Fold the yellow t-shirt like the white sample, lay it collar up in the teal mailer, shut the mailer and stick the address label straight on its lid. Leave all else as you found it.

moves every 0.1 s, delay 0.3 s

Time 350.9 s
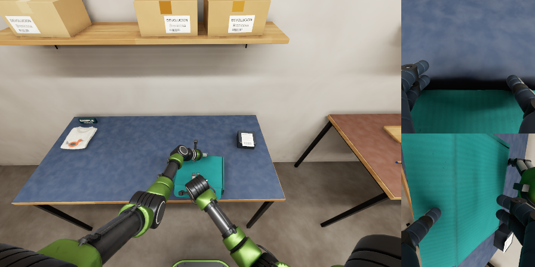C548 R493710346493571570493429570079t500452646i512548647m488548647e549661251 L491721405505577564599505486111t500565645i512437646m488437646e456644293 E500548

R500496494
hold
hold
Lm500500501
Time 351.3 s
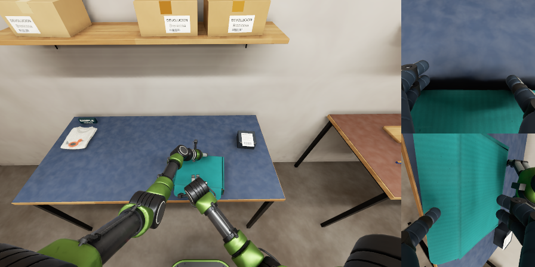C548 R493708342493571570493429570079t500451646i512548647m488548647e550661248 L491721405505577564599505486110t500564645i512437646m488437646e456644293 E500548

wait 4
R499500496t500508500i500492500m500491500 Lm500501500
R499500493500501500500t500512500i500488500m500488500
R499500489500502500500t500512500i500488500m500488500
R499499487t500512500i500488500m500488500
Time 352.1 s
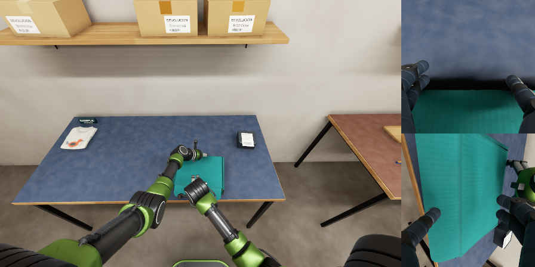C548 R493707341493571570493429570079t500452646i512548647m488548647e551661248 L491721405505577564599505486110t500564645i512437646m488436647e456644293 E500548

R499500484501503500500t500512500i500488500m500488500
R499500482501503500500t500512500i500488500m500488500 Lm500501499
R498501481501504500500t500512500i500488500m500488500
R499501480500504500500t500504499i500497499m500497499
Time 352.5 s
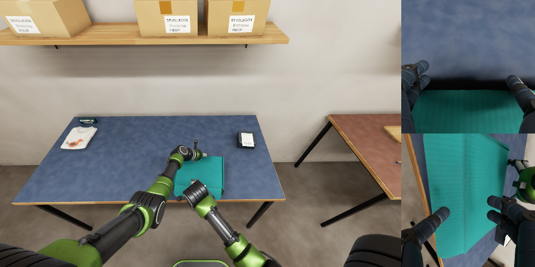C548 R492707338494571571495429570049t500467646i512533647m488533647e552661247 L491721405505577564599505486110t500564645i512437646m488437647e456644293 E500548

R498502480500504500500t500511497i500491498m500492498 Lt500499501
R499502481501504500500t500502500i500498500m500499500
R499504482501504500500t500509497i500493498m500493498
R499507483501504500500t500498501i500499501m500499501 Lm500500501
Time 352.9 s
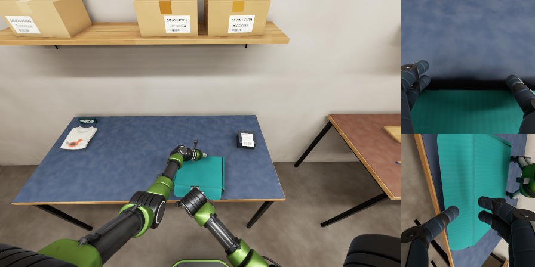C548 R492708331498570571498429570027t500478645i512522646m488522646e554661244 L491721405505577564599505486110t500564645i512437646m488438646e456644293 E500548

R499511486t500504499i500497499m500497499
R500515490t500510497i500492498m500492498 Lt500499500m500500501
R501517493t500497501i500501501m500501501
R501518494
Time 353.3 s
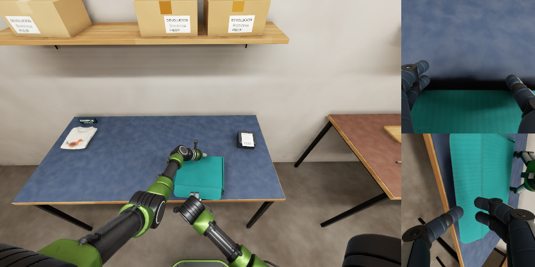C548 R492710325501569572501428569016t500484644i512517646m488517646e556661242 L491721405505577564599505486110t500564646i512437646m488437646e456644293 E500548

R500518495t500492503
R500518496
R500518498
R501518500 Lm500501500
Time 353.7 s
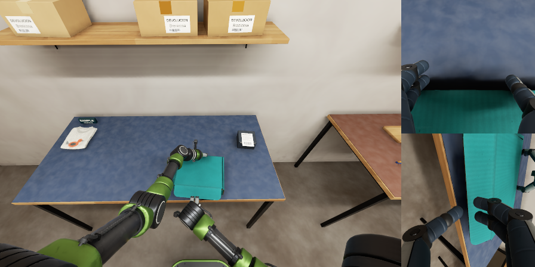C548 R492716323502569572502428569017t500483645i512517646m488517646e558661240 L491721405505577564599505486109t500564646i512437646m488437647e456644293 E500548

R501518502 Lt500500499
R502517504
R502515505
R502513505
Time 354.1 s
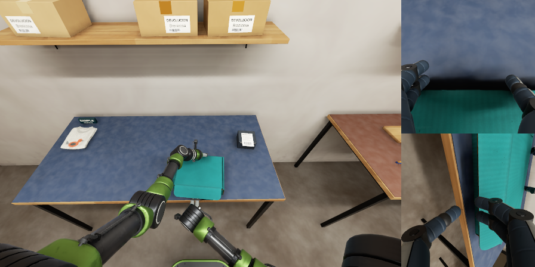C548 R492722323502569572502428569020t500481646i512518647m488518646e558661240 L491721405505577564599505486109t500564646i512437646m488437647e456644294 E500548

R502510505
R501507504
hold
Lt500500501
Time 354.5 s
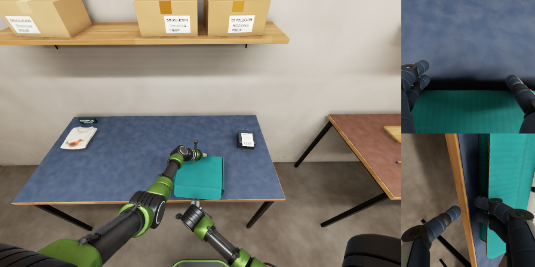C548 R493728325502569572502428569020t500481646i512518647m488518647e557661241 L491721405505577564599505486109t500564645i512437646m488437647e456644293 E500548

hold
Lt500500501m500501499
hold
R500500500
R500502501
R500504503 Lm500499500
R501503505 Lm500499501
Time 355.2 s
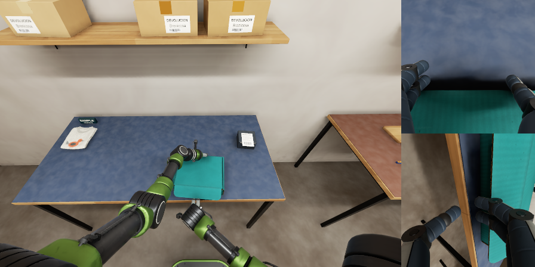C548 R493729326502569572502428569020t500481646i512518647m488518647e556661242 L491721405505577564599505486109t500564646i512437646m488438646e456644293 E500548

R501502506
R501500506
R501498507
R501497508m500503501 Lt500500499
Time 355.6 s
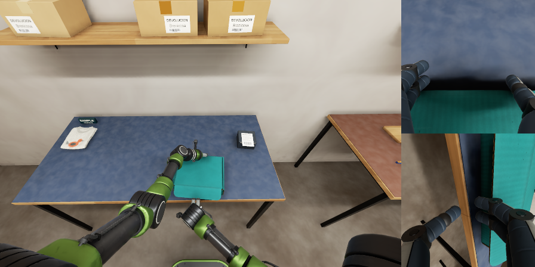C548 R493730327502569572502428569019t500481646i512518647m488517646e555661243 L491721405505577564599505486110t500564646i512437646m488437646e456644293 E500548

R501496508i500502500m500504501
R501494508m500505502
R501493508i500504501m500506502
R501491509m500507502
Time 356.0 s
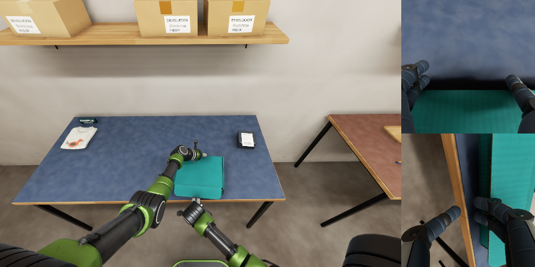C548 R493730329502569572502428569017t500481646i512516646m488515646e554661244 L491721406505577564599505486110t500564646i512437646m488437647e456644294 E500548

R501490510
R500489510i500505501m500508502
R500489510 Lt500501500m500501500
R500489510m500509502
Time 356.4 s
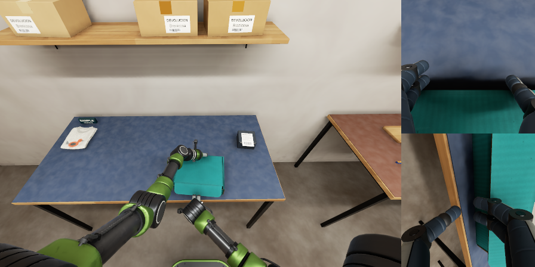C548 R493728332502569572502428569017t500481646i512516646m488515646e554661244 L491721406505577564599505487109t500564645i512437646m488437647e456644294 E500548

R501489510i500504501
R501490509m500508502
R501491509i500503501 Lt500501500
R501492508i500502501
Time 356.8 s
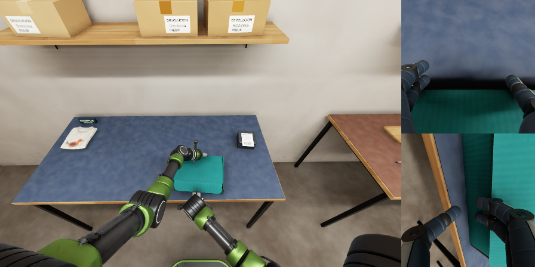C548 R493725334502569572502428569019t500481646i512518646m488517646e553661245 L491721406505576564599505487109t500564645i512437646m488437647e456644294 E500548

R501494506
R500496504i500501501
Ri500500501
hold
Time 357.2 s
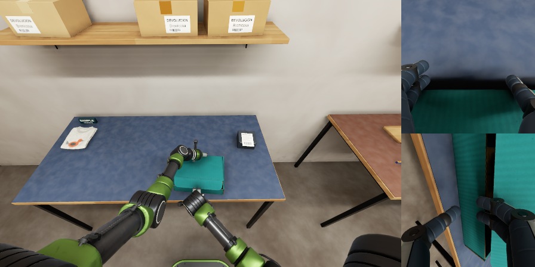C548 R494722337502569572502428569021t500481646i512520647m488519647e552661246 L491721406505576564599505487109t500564645i512437646m488437647e456644294 E500548

Ri500499500m500505502
hold
Rt500497500i500501499m500507501
R501499502
R501499504t500497500i500502499m500508500
R501499506t500497500i500503500m500510501
